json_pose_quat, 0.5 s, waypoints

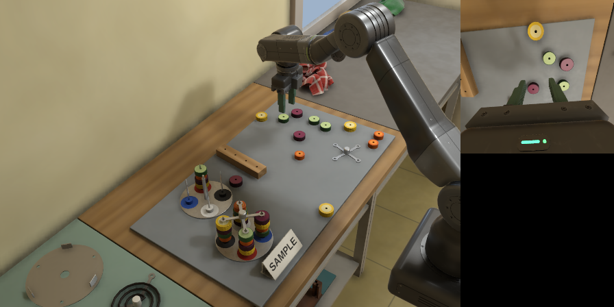R 686 -253 107, 0 0 -100, 0 -100 0, 47. Base. Camera -3 862 983, 50 -59 -63, -79 -60 -6
{"arm": {"position": [0.686, -0.253, 0.107], "rotation": [0.001, -1.000, 0.001, -0.001], "gripper": 0.047}, "base": [0.000, 0.000, 0.000]}

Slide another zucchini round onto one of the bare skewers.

{"arm": {"position": [0.720, -0.253, 0.117], "rotation": [0.001, -1.000, 0.000, 0.000]}}
